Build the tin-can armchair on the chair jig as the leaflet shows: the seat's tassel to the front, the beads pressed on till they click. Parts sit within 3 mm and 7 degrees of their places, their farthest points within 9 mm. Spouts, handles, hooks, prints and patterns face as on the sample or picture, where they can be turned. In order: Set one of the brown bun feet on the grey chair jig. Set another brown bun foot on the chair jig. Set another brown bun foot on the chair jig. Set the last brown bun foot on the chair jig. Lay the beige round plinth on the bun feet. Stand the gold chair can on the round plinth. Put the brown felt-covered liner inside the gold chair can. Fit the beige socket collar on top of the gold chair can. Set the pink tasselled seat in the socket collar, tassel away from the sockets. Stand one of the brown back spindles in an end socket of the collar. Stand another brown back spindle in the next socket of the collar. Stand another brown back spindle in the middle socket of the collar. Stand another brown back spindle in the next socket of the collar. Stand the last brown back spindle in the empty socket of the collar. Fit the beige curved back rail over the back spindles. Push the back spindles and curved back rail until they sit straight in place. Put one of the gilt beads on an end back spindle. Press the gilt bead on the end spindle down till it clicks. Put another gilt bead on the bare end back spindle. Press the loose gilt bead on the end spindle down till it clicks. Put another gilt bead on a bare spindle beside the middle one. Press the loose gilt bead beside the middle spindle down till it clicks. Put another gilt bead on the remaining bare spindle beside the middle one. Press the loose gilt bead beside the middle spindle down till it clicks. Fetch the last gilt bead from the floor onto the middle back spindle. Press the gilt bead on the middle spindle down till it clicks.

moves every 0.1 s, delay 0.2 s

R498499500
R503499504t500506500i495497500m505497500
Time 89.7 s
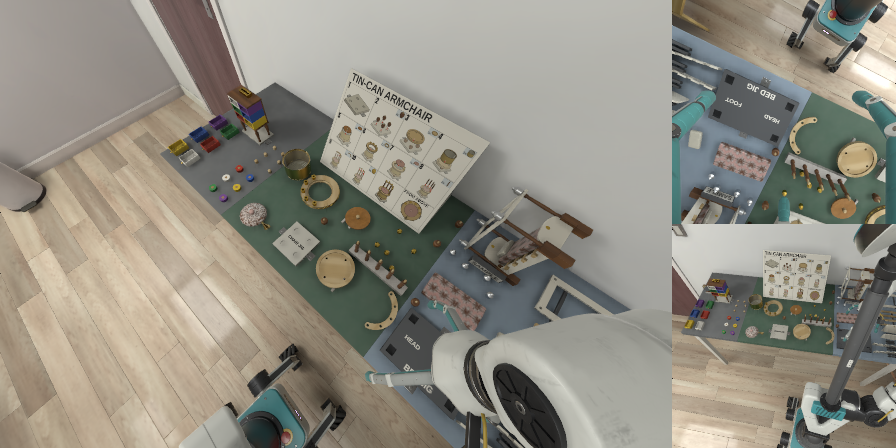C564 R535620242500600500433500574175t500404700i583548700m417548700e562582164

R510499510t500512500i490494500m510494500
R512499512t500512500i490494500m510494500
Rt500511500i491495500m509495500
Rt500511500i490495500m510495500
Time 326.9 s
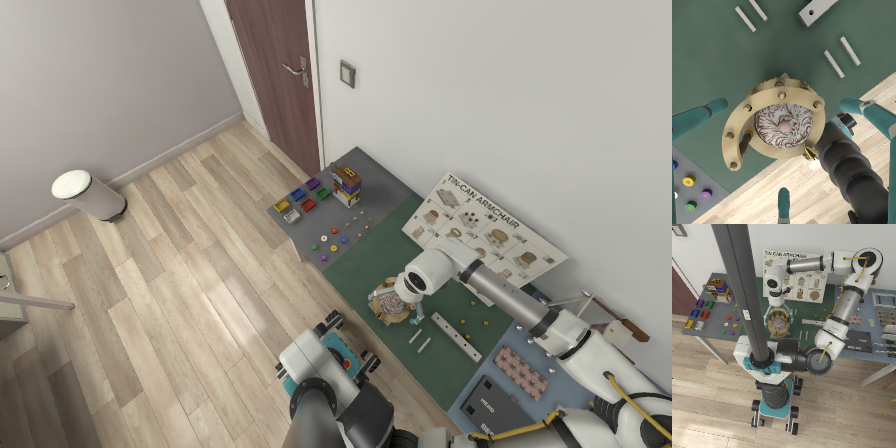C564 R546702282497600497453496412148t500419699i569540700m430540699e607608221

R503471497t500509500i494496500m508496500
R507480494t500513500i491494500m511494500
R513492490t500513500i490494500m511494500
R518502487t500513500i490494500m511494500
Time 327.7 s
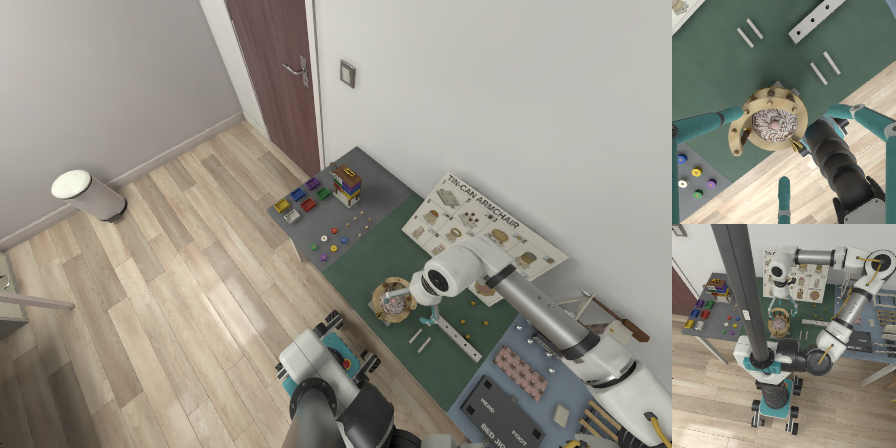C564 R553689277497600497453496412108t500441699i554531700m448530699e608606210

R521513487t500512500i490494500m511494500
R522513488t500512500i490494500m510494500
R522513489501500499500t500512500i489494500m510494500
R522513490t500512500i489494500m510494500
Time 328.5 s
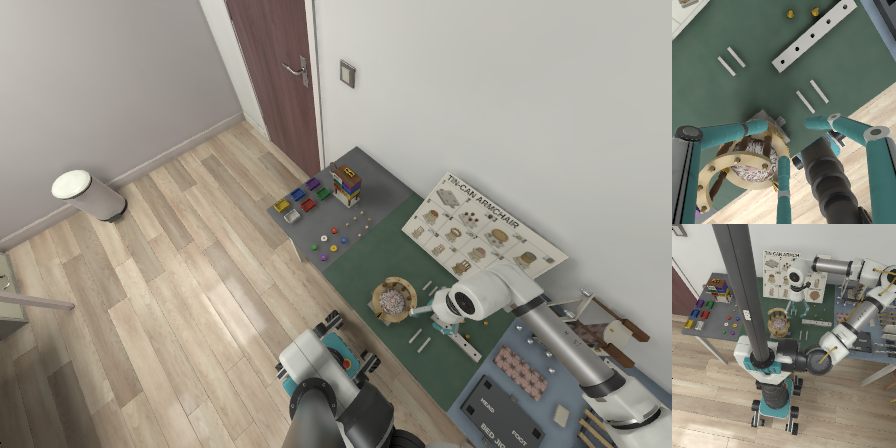C564 R569699269498600498453498412047t500473699i529516700m474515699e615615194

R524512494i495497500m503498500
R524512495t500504499i496497498m504498499
R524513495t500501500i498499500m502499500
R524513496501500499500t500504499i495497498m505497498
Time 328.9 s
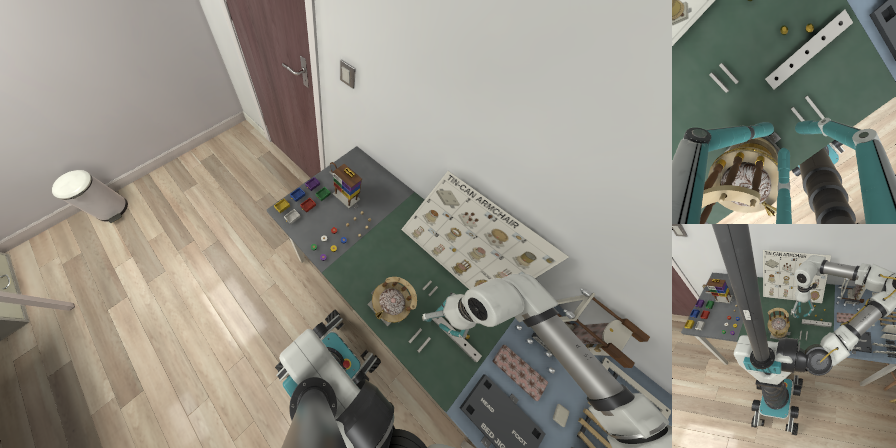C564 R577704266498600498453497412029t500480699i519511700m482511699e617620188

R524513497t500499501i500500501m499500501
R524512498m499501501
R524512499
R525513500500500499500i501501500
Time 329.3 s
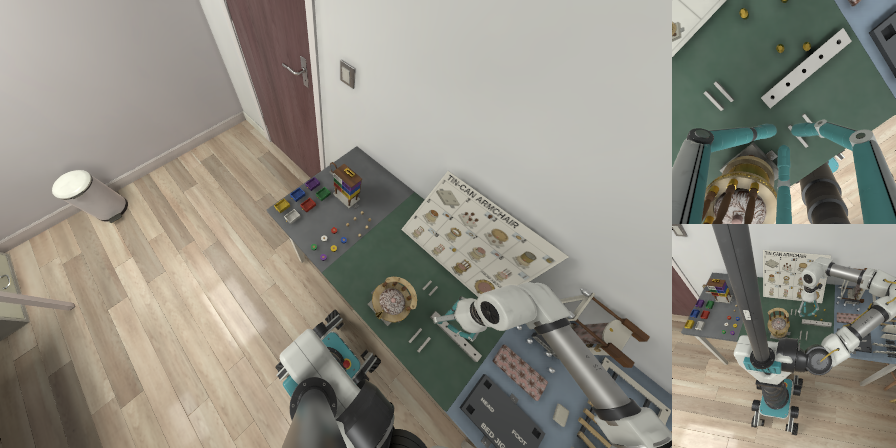C564 R586709265498600499453498412020t500483699i514508698m486508698e618624183

R524513501
R525512501
R524512502
R524512503e501506497
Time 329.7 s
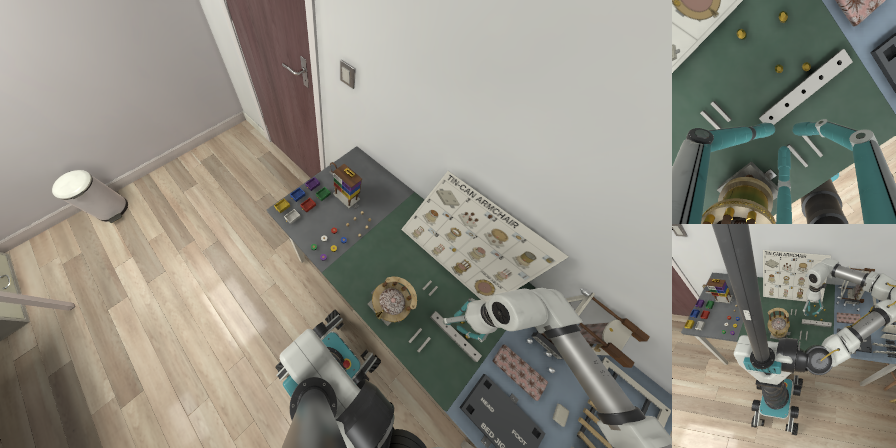C564 R595714265498600499453498412025t500481700i516510699m484510700e619628180

R524512504501500499500
R524512504
R522514504
R519516504
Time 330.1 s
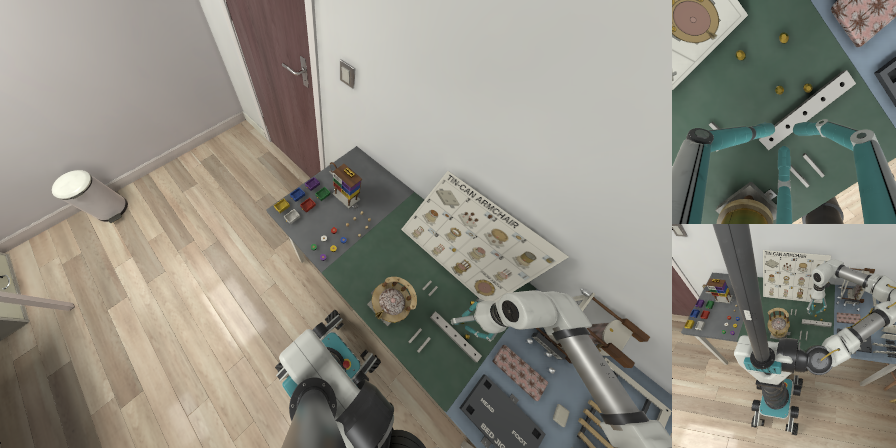C564 R604718265499600499453499412025t500481700i517510699m484510700e619630179

R515519503500500499500
R511519503
R507519502
R504517501
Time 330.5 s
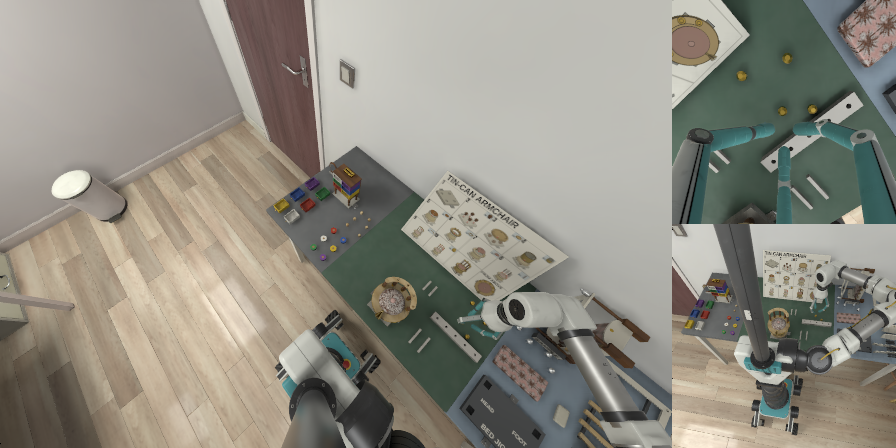C564 R611724266499600500453499412025t500481700i517510699m484510700e620633180

R501513500
R499510500
R499505500
hold
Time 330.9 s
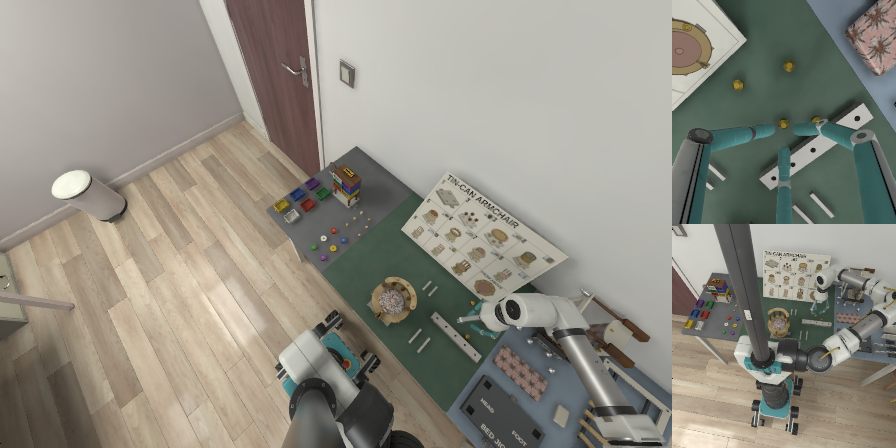C564 R614730267499600500453499412025t500481700i517510699m484510700e620636181

hold
hold
R498500500
R498502500
hold
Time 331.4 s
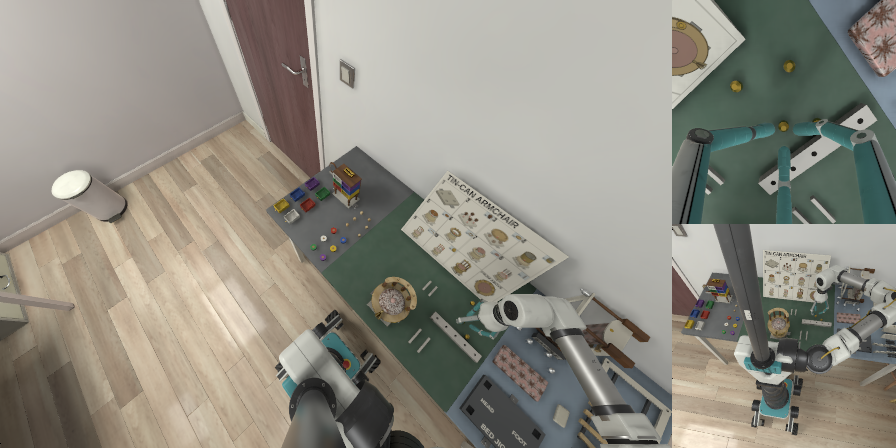C564 R614732267500600500453500412025t500481700i517510699m484510700e621637181

hold
hold
hold
R499504501
R499510501
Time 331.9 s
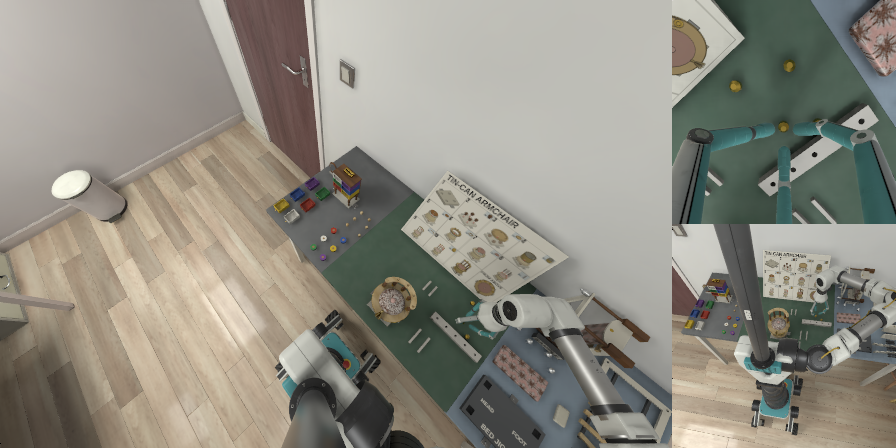C564 R614733267500600500453500412025t500481700i517510699m484510700e621637181

R499515501
R499517500
R499515500e501504502
R499512500
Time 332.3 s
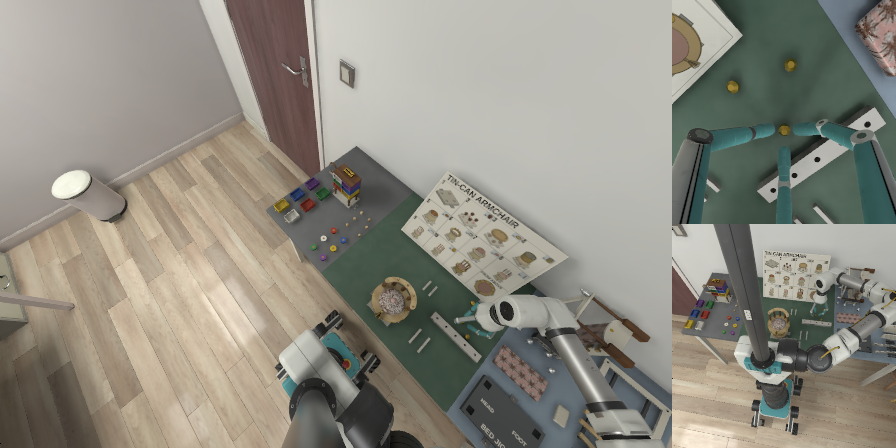C564 R614737267500600500453500412025t500481700i517510699m484510700e621638182

hold
hold
R499500500
Rt500503500i498499500m503498500
